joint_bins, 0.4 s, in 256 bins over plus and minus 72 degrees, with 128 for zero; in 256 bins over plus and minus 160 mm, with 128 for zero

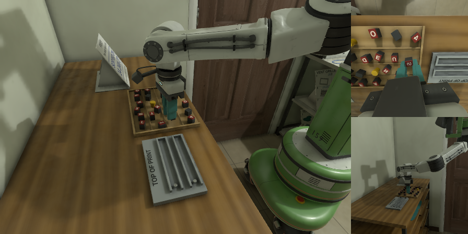R joints -64 70 100 89 -70 -81 137, 785 117 47, 0 0 -100, -26 97 0, 19. Torso joints 533. Base. Camera 863 634 412, -15 -79 -59, -98 18 0

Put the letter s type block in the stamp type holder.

127 132 125 132 125 124 124 0 128 128 128 128
